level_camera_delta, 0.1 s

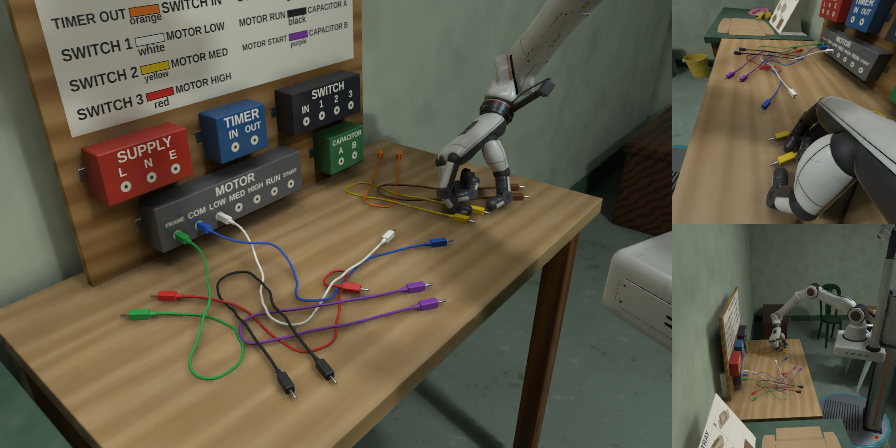R 252 499 937, 14 88 -46, -96 0 -28, 15, tips 25 41 154, 24 92 156, 9 62 105, -14 57 93, -30 55 84. Base. Camera 497, -2 48 88, 100 4 0

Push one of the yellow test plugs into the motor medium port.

R500501502500500500494t500504500i501495500m500500500r500500500l500500499 B500500500
